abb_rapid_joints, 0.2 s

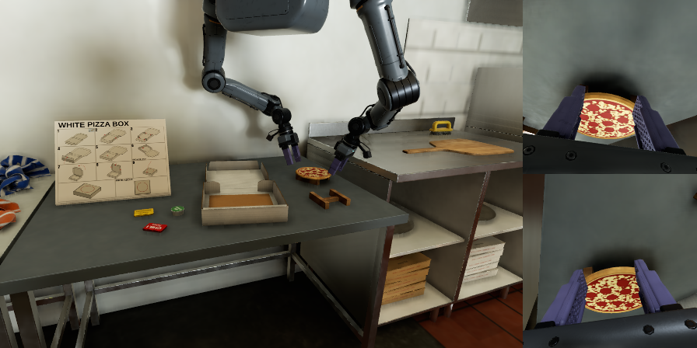R joints 5 25 -35 81 -55 -38 -3, 333 -111 67, 0 38 -93, -100 0 0, 60. L joints 10 26 -44 80 -53 -35 3, 333 92 67, -1 -38 -93, 100 -1 -1, 60. Torso joints 681. Base. Camera -880 -618 461, 77 56 -31, 60 -80 2
T_ROB_R: MoveAbsJ [5.5,24.5,-35.4,81.0,-55.2,-38.3,-3.1], vmax, fine, tool0;
T_ROB_R: g_MoveTo 59.5;
T_ROB_L: MoveAbsJ [10.3,25.9,-44.3,80.5,-53.1,-35.5,2.8], vmax, fine, tool0;
T_ROB_L: g_MoveTo 60.0;
Set_torso [681.0];
Set_base [0.0,0.0,0.0];

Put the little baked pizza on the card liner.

T_ROB_R: MoveAbsJ [6.8,22.3,-37.9,72.9,-49.2,-35.3,-9.3], vmax, fine, tool0;
T_ROB_L: MoveAbsJ [11.2,23.4,-46.6,72.4,-47.1,-32.3,-3.6], vmax, fine, tool0;
Set_base [-0.2,-0.2,0.0];
